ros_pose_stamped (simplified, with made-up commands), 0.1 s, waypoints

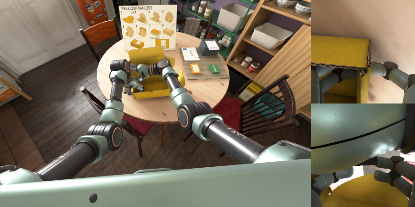R 670 123 876, 20 92 -34, 7 33 94, 28, tips 0 -22 129, 12 23 130, -12 23 130. L 608 79 770, 7 -19 -98, 2 98 -19, 13, tips 0 16 128, 12 -15 129, -12 -14 130. Base. Camera 124 -5 1395, 54 -4 -84, -8 -100 0
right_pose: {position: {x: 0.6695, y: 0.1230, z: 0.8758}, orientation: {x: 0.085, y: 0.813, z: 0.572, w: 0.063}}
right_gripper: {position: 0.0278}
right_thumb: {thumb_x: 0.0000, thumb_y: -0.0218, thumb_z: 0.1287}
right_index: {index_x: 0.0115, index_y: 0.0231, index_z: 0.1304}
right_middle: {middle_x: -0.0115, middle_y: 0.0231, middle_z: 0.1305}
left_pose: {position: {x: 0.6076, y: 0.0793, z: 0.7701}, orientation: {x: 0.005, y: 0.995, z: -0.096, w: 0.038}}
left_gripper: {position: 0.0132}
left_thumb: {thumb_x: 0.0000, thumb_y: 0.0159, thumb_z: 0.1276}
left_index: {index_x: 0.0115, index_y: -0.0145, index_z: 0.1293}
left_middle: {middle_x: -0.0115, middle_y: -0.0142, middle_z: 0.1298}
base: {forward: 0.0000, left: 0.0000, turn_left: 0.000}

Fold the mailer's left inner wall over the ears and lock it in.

right_pose: {position: {x: 0.6666, y: 0.1174, z: 0.8592}, orientation: {x: 0.087, y: 0.818, z: 0.565, w: 0.061}}
right_gripper: {position: 0.0308}
right_thumb: {thumb_x: 0.0000, thumb_y: -0.0243, thumb_z: 0.1297}
right_index: {index_x: 0.0115, index_y: 0.0232, index_z: 0.1304}
right_middle: {middle_x: -0.0115, middle_y: 0.0233, middle_z: 0.1304}
left_pose: {position: {x: 0.6065, y: 0.0816, z: 0.7644}, orientation: {x: 0.005, y: 0.995, z: -0.096, w: 0.035}}
left_gripper: {position: 0.0005}
left_thumb: {thumb_x: 0.0000, thumb_y: 0.0073, thumb_z: 0.1247}
left_index: {index_x: 0.0115, index_y: -0.0060, index_z: 0.1235}
left_middle: {middle_x: -0.0115, middle_y: -0.0042, middle_z: 0.1225}
base: {forward: 0.0000, left: -0.0007, turn_left: 0.001}
